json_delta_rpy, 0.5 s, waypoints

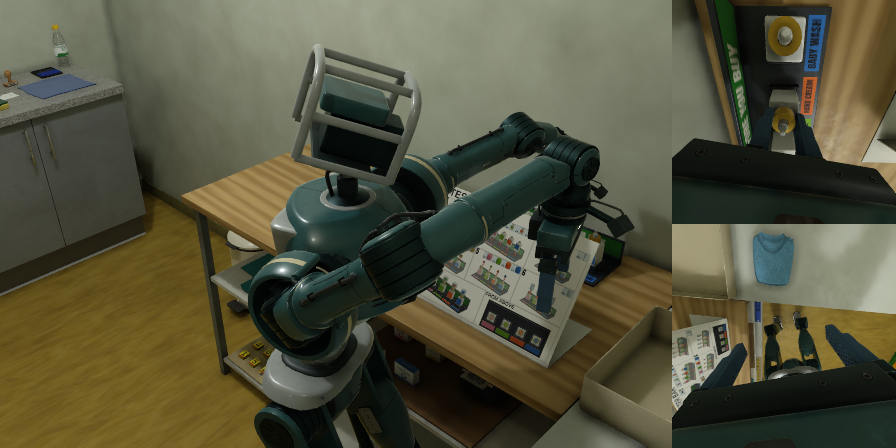R 414 -49 445, 0 0 -100, 0 -100 0, 110. L 302 736 103, 0 0 -100, -51 -86 0, 28. Base. Camera 555 -971 1073, -43 75 -50, 88 47 -4

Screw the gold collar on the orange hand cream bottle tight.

{"right": {"position": {"x": -0.1, "y": 0.0, "z": 0.4}}, "left": {"position": {"x": -0.4, "y": 0.3, "z": 0.0}, "rotation": {"roll": 0.1, "pitch": -0.2, "yaw": -43.1}, "grip": 0.00}, "base": {"forward": -0.4, "left": 0.1, "turn_left": 0.0}}
